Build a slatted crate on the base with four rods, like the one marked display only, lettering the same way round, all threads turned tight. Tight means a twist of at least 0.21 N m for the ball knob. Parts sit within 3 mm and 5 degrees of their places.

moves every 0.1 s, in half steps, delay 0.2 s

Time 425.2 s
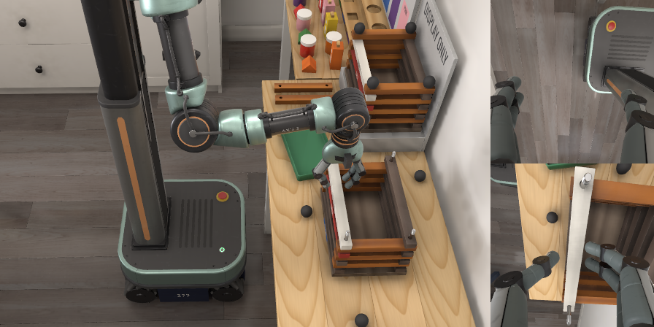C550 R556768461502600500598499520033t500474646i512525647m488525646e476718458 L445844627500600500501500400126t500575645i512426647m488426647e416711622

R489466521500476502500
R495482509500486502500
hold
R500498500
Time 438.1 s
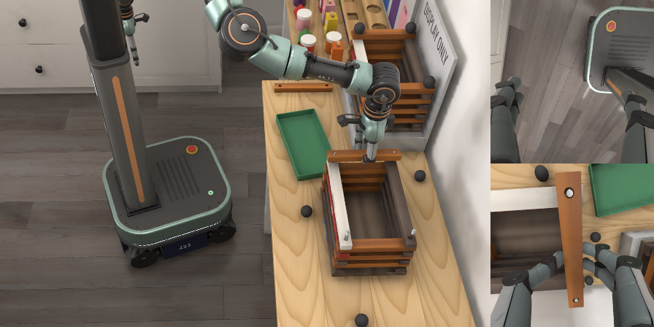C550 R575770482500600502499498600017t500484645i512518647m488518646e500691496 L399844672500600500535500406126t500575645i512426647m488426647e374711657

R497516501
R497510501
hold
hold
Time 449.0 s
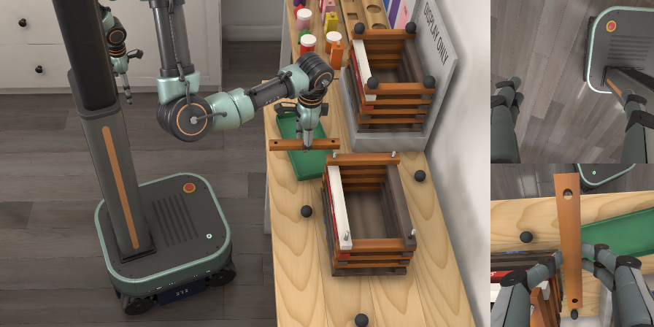C550 R541775496500600500499500600018t500482644i512517646m488517646e471714459 L399844622500600500536500407126t500575645i512426647m488426647e374711607

R525418448t500527487i500476489m500477490
R523438451
R524458449
R530482439
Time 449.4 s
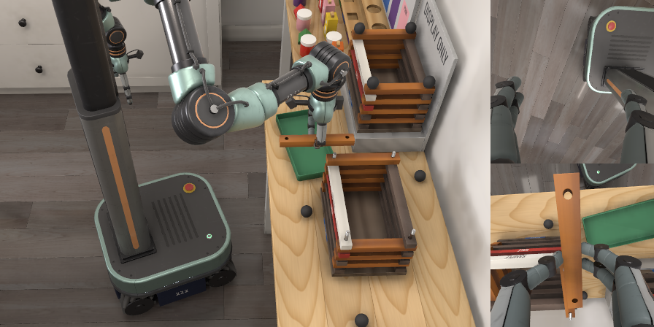C550 R546758484500600500498500600018t500482644i512517646m488517646e482693439 L399844622500600500536500407126t500575645i512426647m488426647e374711607

R538498423
R545510409
R550512395
R553512390
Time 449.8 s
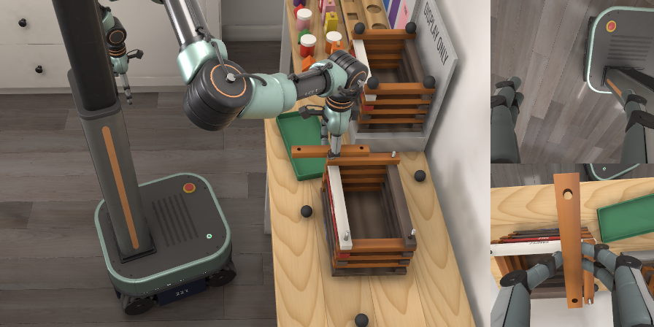C550 R553755470500600500499500600018t500482644i512517646m488517646e489672431 L399844622500600500536500407126t500575645i512426647m488426647e374711607

R553510390
R550512395
R545510404
R535508428
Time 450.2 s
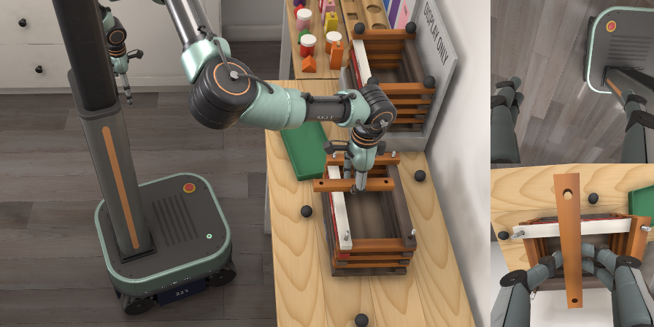C550 R564758447499600501499499600018t500482644i512517646m488517646e491671431 L400844622500600500536500407126t500575645i512426647m488426647e374711607

R521504455
R513502475
R506500488
R502498496
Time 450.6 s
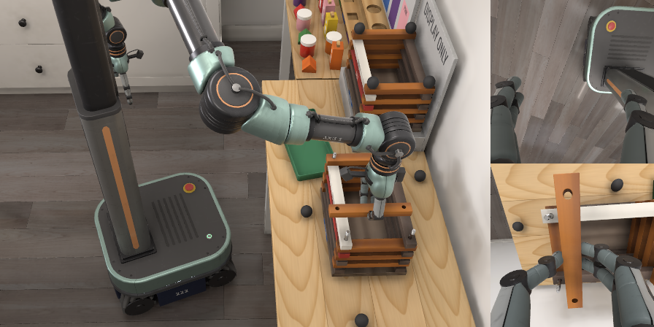C550 R571760433499600501499499600018t500482644i512517646m488517646e494680436 L400844622500600500536500407126t500575645i512426647m488426647e374711607

R498498499
hold
hold
hold
hold
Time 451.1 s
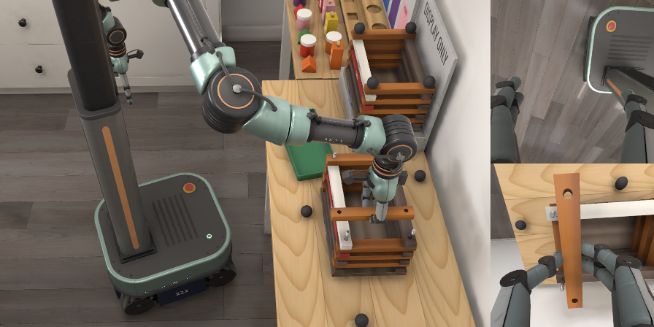C550 R571760432500600500498500600018t500482644i512517646m488517646e495681437 L400844622500600500536500407126t500575645i512426647m488426647e374711607

R498496504
R499496506
hold
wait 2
R511500483
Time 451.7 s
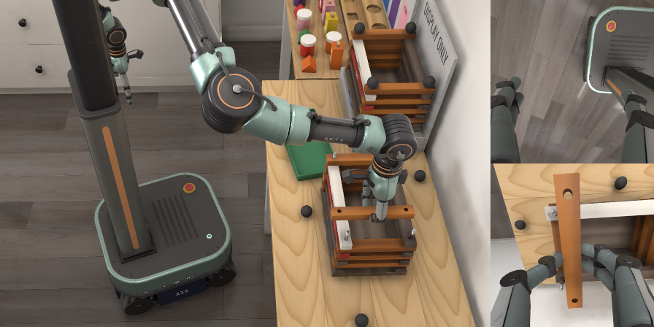C550 R571760433500600500498500600018t500482644i512517646m488517646e495681437 L400844622500600500536500407126t500575645i512426647m488426647e374711607

R524504467503500499500
R526510466504500500500
R520514474
R511516488
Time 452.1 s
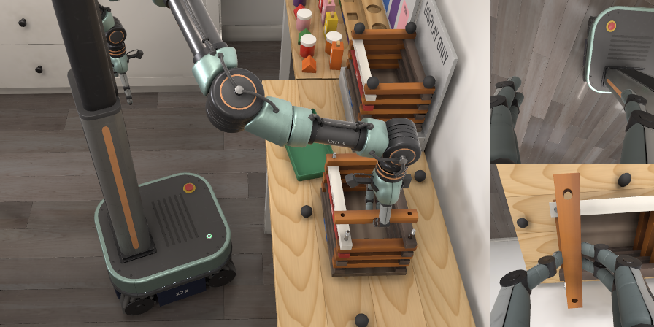C550 R574760429500600501499499600018t500482644i512517646m488517646e497684440 L399844622500600500536500407126t500575645i512426647m488426647e374711607

R501514498500500500500
R496512503
R497512501
R499514502
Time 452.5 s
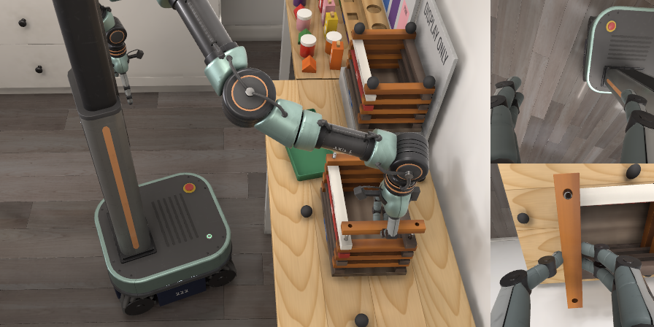C550 R577764426499600503499497600018t500482644i512517646m488517646e502687445 L400844622500600500536500407126t500575645i512426647m488426647e374711607

R499514502
R499514502
R499512502
R499506502
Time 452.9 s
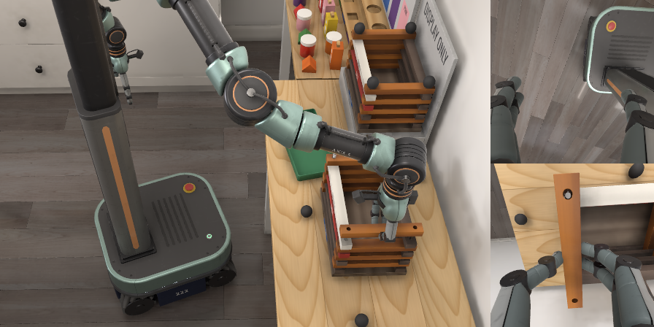C550 R577767426499600503498497600018t500482644i512517646m488517646e503689447 L399844622500600500536500407126t500575645i512426647m488426647e374711607

R497500501
hold
hold
R499504502
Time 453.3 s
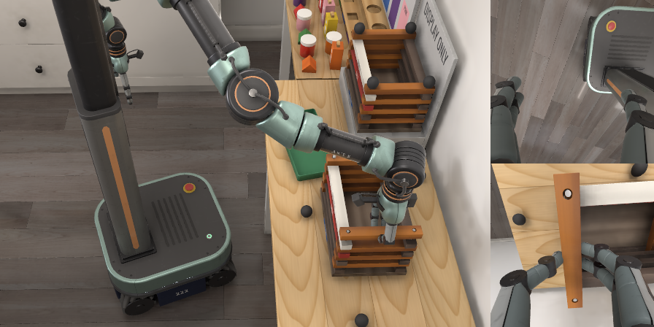C550 R577770426499600503498497600018t500482644i512517646m488517646e504690448 L400844622500600500536500407126t500575645i512426647m488426647e374711607

R499512502
R499516502
R499514502
R497508501
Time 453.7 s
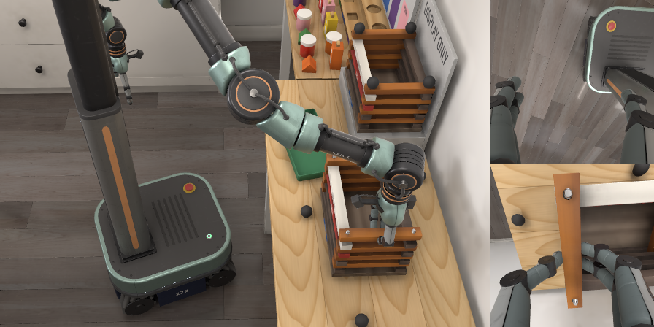C550 R577771426499600503499497600018t500482644i512517646m488517646e505690449 L400844622500600500536500407126t500575645i512426647m488426647e374711607

R497502501
hold
hold
R499498502498500499500t500514495i500487496m500488496
Rt500501500i500499500m500499500
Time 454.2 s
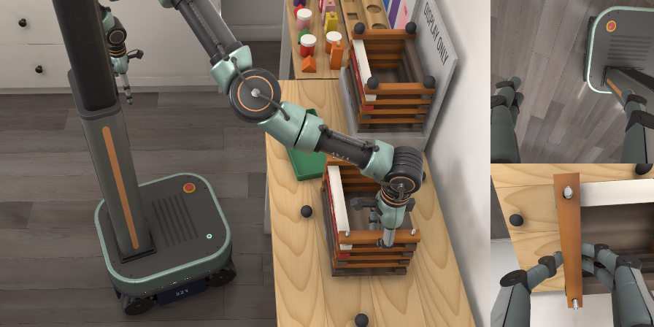C550 R577773426499600502498497600018t500482644i512517646m488517646e506691450 L399844622500600500536500407126t500575645i512426647m488426647e374711607

Rt500499500i500501500m500501500
R497498501t500498500i500503500m500503500
R497498501502500501500t500497500i500503500m500503500
R497494501t500492500i500509500m500509500
R498478504t500492500i500509500m500509500
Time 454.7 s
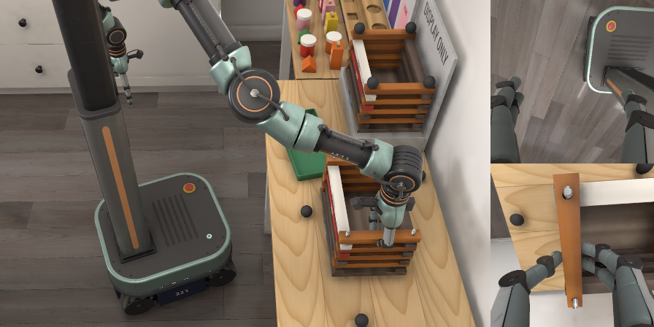C550 R577773426500600502498498600022t500479645i512519647m488519646e505691450 L399844622500600500536500407126t500575645i512426647m488426647e374711607

R501462507498502499500
R501458523498508499500t500497500
R501464546500514500500
R502476575500524500500
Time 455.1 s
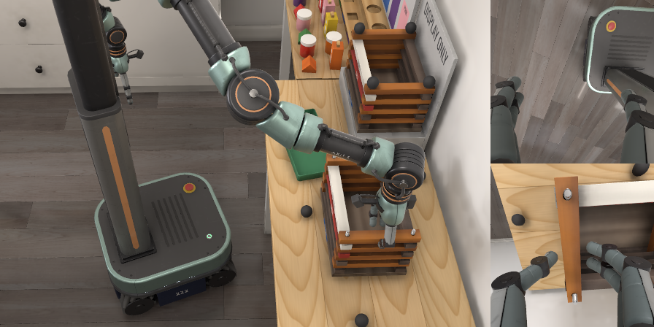C550 R577770426499600502499498600039t500471645i512527647m488528647e504690448 L400844622500600500536500407126t500575645i512426647m488426647e374711607

R503484598500532500500
R505490615500536500500
R506490623500540500500
R508488628500542500500
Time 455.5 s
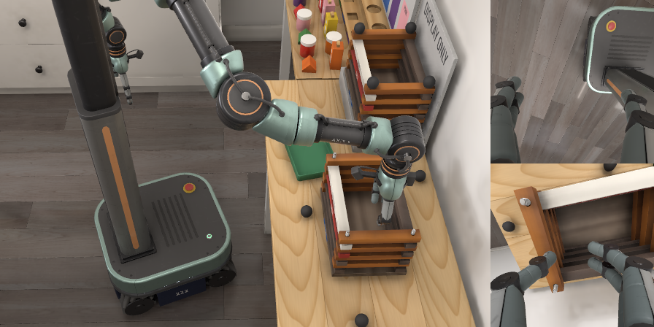C550 R578765440500600502515498599041t500470645i512529647m488529647e500691446 L399844622500600500536500407126t500575645i512426647m488426647e374711607

R508486628499542502500
R507486625499542502500
R508488628500542500500
R505490620498540499500
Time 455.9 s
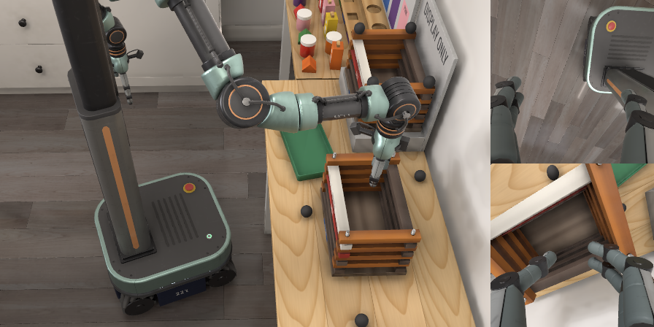C550 R579763465500600501542499591041t500470645i512529647m488529647e500700454 L400844622500600500536500407126t500575645i512426647m488426647e374711607

R505490611499538502500
R504496588499530502500
R503510567500522500500
R500534538500512500500
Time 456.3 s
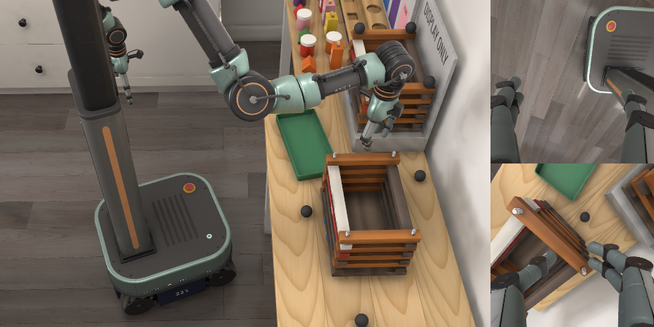C550 R581761490500600500566500575041t500470645i512529647m488529647e504709471 L400844622500600500536500407126t500575645i512426647m488426647e374711607

R499556515500506500500
R496584503
R498604499
R498614499
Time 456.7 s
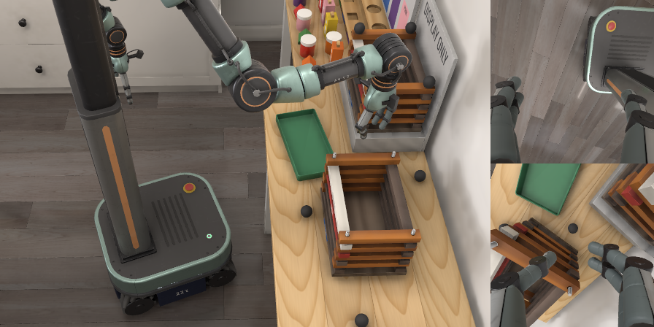C550 R581767499499600500574501567041t500470645i512529647m488529647e505713481 L400844622500600500536500407126t500575645i512426647m488426647e374711607

R500608500
R497584501
R497556501
R498526499
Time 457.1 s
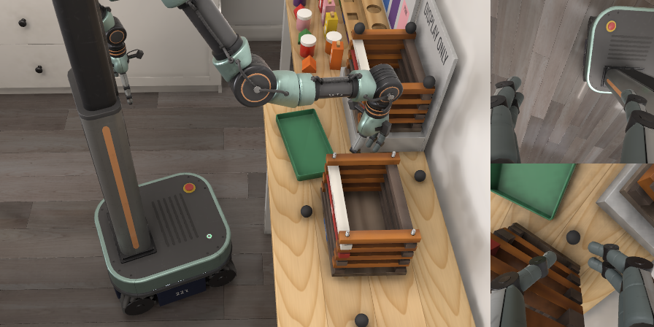C550 R581792499499600500574501567041t500470645i512529647m488529647e506714489 L400844622500600500536500407126t500575645i512426647m488426647e374711607

R498508499
hold
hold
hold
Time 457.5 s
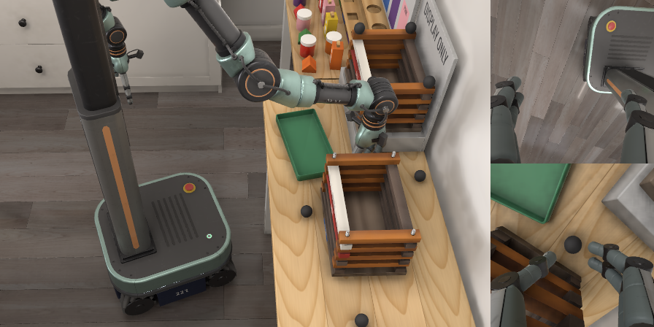C550 R581798499499600500574501567041t500470645i512529647m488529647e507714490 L400844622500600500536500407126t500575645i512426647m488426647e374711607

hold
R498498499
R499500497
hold
R498498499
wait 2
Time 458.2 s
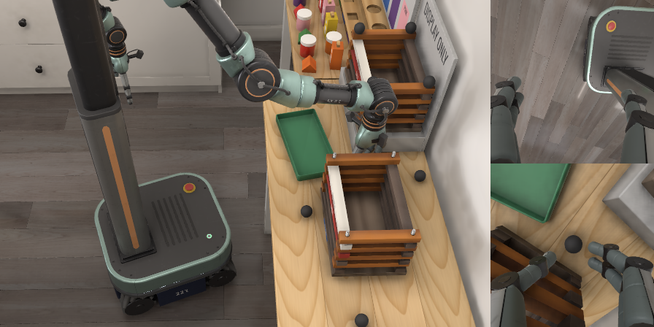C550 R581798499500600500574501567041t500470645i512529647m488529647e507713490 L400844622500600500536500407126t500575645i512426647m488426647e374711607

R497518501
R496540503
R496548503501500498500
R499538502
R499520502
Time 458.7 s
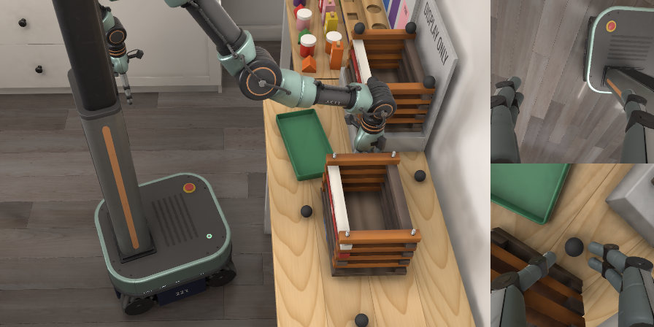C550 R581803499499600500574501567041t500470645i512529647m488529647e509712493 L399844622500600500536500407126t500575645i512426647m488426647e374711607

R497506501
hold
hold
Rt500504500i500496500m500496500
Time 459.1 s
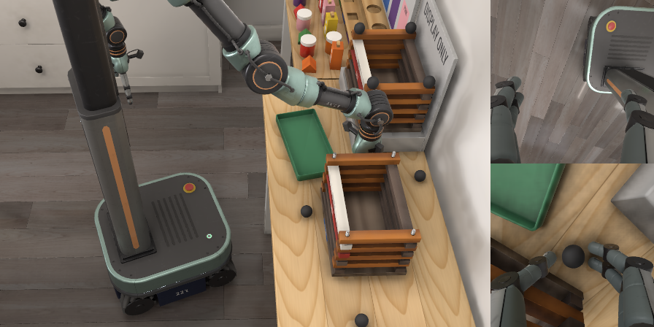C550 R581808500500600500574500567041t500470645i512529647m488529647e511712494 L400844622500600500536500407126t500575645i512426647m488426647e374711607

Rt500511500i500488500m500488500
Rt500511500i500488500m500488500
Rt500503499i500497499m500497499
Rt500512496i500490497m500491497
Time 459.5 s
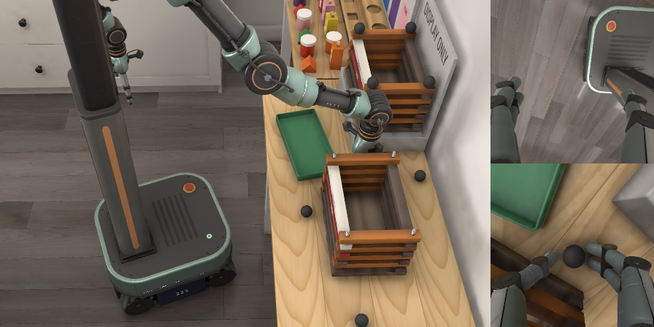C550 R581807499500600500574500567033t500475645i512525647m488525647e511712494 L400844622500600500536500407126t500575645i512426647m488426647e374711607

Rt500523490i500483493m500483493
Rt500528486i500478491m500477491
hold
R500494500t500526487i500478491m500477491
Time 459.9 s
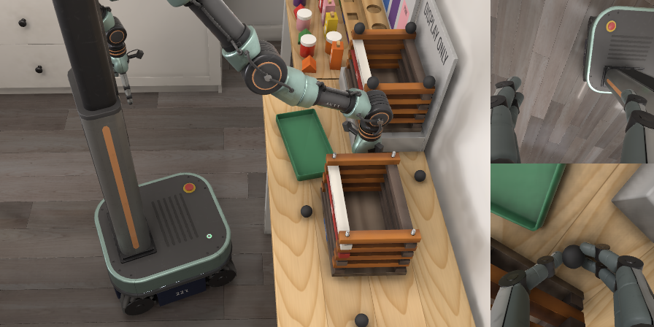C550 R581807499500600500574500567020t500481644i512518646m488519646e511712494 L400844622500600500536500407126t500575645i512426647m488426647e374711607

R500476500
R498452499
R498422499
R498400499
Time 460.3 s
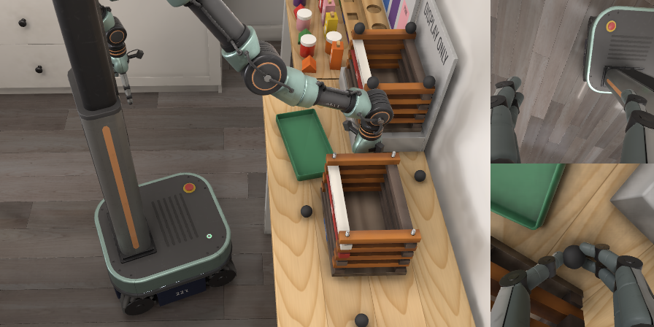C550 R581806499500600500574500567018t500483644i512517646m488519646e510712494 L400844622500600500536500407126t500575645i512426647m488426647e374711607

R500402500500494500500
R504416502499486502500
R520426506499464502500
R536430509500440500500
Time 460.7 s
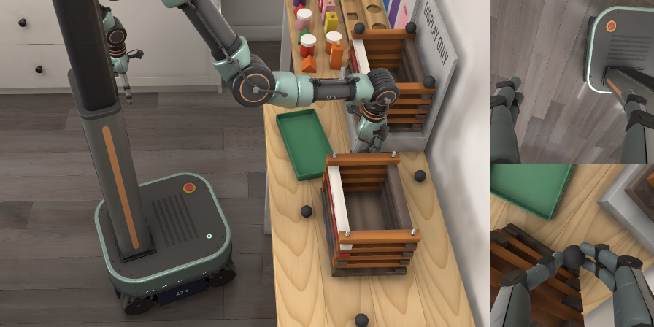C550 R581788499501600500573500568018t500483644i512517646m488519646e504715486 L399844622500600500536500407126t500575645i512426647m488426647e374711607

R545432512500420500500
R550430512500412500500
R552428513500408500500
R547432509500408500500
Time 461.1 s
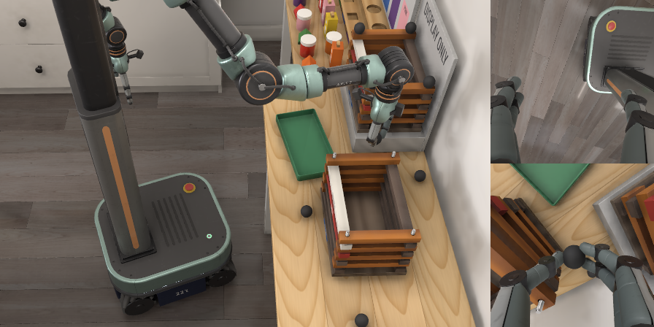C550 R587774501500600500543500590018t500483644i512517646m488519646e509711487 L400844622500600500536500407126t500575645i512426647m488426647e374711607

R532448494500408500500
R515468476500410500500
R499484459500408500500
R490494450500408500500
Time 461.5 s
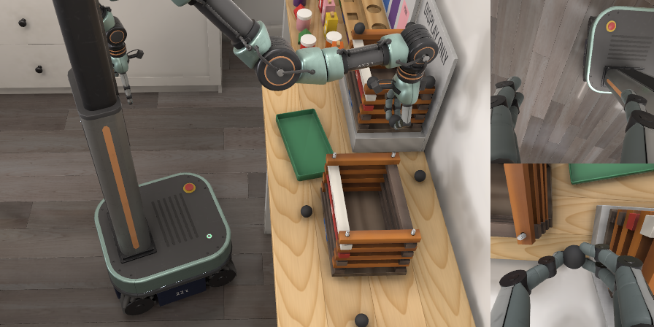C550 R597761502500600500479500598018t500483644i512517646m488519646e518705490 L400844622500600500536500407126t500575645i512426647m488426647e374711607

R487500446500408500500
R489498452500412500500
R491498461500430500500
R491498473500450500500
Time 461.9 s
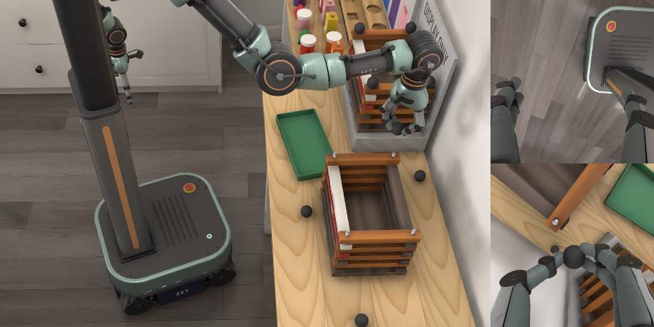C550 R596759493500600500424500565018t500483644i512517646m488519646e518704483 L400844622500600500536500407126t500575645i512426647m488426647e374711607

R495498484500470500500
R496498491500484500500
R496498495500492500500
hold
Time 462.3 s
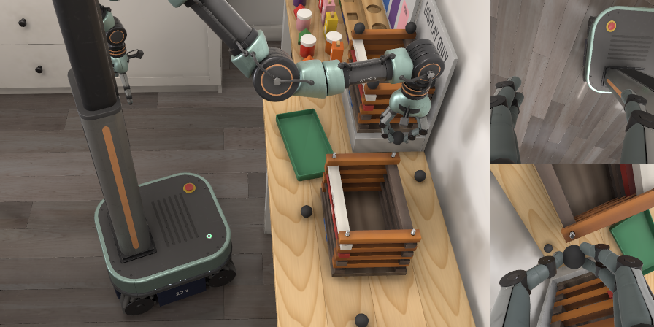C550 R595759486500600500405500531018t500483644i512517646m488519646e516703479 L400844622500600500536500407126t500575645i512426647m488426647e374711607

hold
R495506493498484499500
R493514483498470499500
R493520483500468500500
